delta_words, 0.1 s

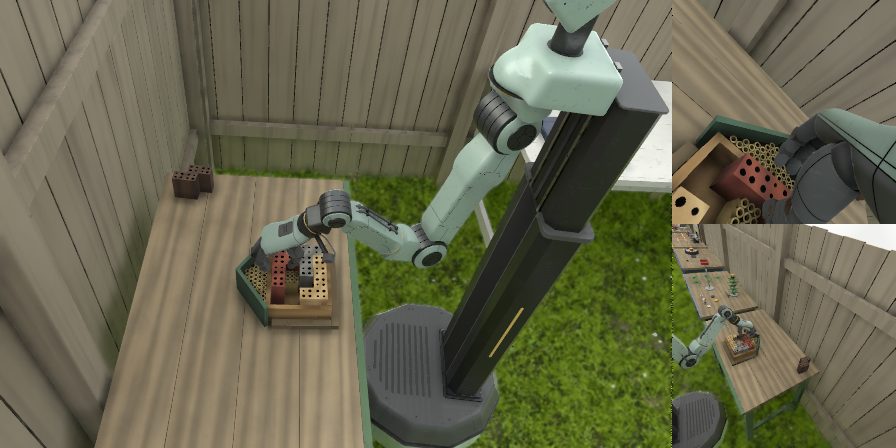R -39 1058 820, -1 99 17, -100 0 -5, 43, tips 20 24 149, 31 86 150, 8 87 150, -13 50 72. Base. Camera 1174, 8 73 67, 99 -10 0

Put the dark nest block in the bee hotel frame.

R right 0 tipaway 0t499500500i500501500m500501500r500499506 B500500500
